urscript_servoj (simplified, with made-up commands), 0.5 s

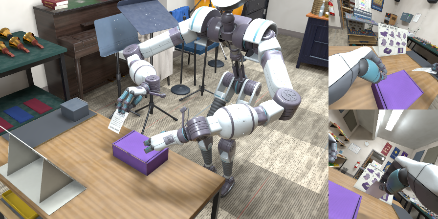R joints 81 45 -71 114 -23 -62 87, 835 -108 1000, 78 4 -62, 62 2 78, 0, tips 21 48 153, 30 64 155, 6 65 154. L joints 95 44 -71 74 109 -40 19, 907 143 964, -13 -72 -68, -99 16 1, 0, tips 21 -53 153, 30 -68 155, 5 -63 154. Torso joints 445. Base. Camera 1724 937 1841, -64 -56 -52, -67 74 2
right: servoj([1.4067, 0.7816, -1.2461, 1.9893, -0.3993, -1.0836, 1.5111])
right: rq_move(255)
right: set_thumb([0.021, 0.048, 0.153])
right: set_index([0.030, 0.064, 0.155])
right: set_middle([0.006, 0.065, 0.154])
left: servoj([1.6539, 0.7606, -1.2476, 1.2977, 1.8950, -0.6946, 0.3304])
left: rq_move(255)
left: set_thumb([0.021, -0.053, 0.153])
left: set_index([0.030, -0.068, 0.155])
left: set_middle([0.005, -0.063, 0.154])
set_torso([0.445])
set_base([0.000, 0.000, 0.0000])

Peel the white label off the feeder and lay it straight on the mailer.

right: servoj([1.4366, 0.5290, -1.2808, 1.8731, -0.4303, -1.2033, 1.4490])
right: set_thumb([0.022, 0.057, 0.150])
right: set_index([0.029, 0.057, 0.152])
right: set_middle([0.006, 0.063, 0.153])
left: servoj([1.6525, 0.7606, -1.2479, 1.2981, 1.8947, -0.6933, 0.3303])
left: rq_move(254)
left: set_thumb([0.022, -0.055, 0.152])
left: set_index([0.030, -0.066, 0.154])
set_base([0.000, 0.000, -0.0001])
